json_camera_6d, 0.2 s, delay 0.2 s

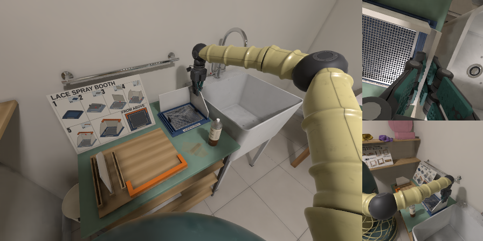R 99 -180 877, 0 74 67, 87 -34 37, 4. Base. Camera 600, 0 -73 -68
{"arm": {"position": [0.099, -0.180, 0.877], "rotation": [-0.501, -0.585, 0.638, 0.866, -0.335, 0.372], "gripper": 0.004}, "base": [0.000, 0.000, 0.000]}

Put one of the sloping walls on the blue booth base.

{"arm": {"position": [0.099, -0.179, 0.878], "rotation": [-0.501, -0.585, 0.638, 0.866, -0.335, 0.372], "gripper": 0.026}, "base": [0.000, 0.000, 0.000]}
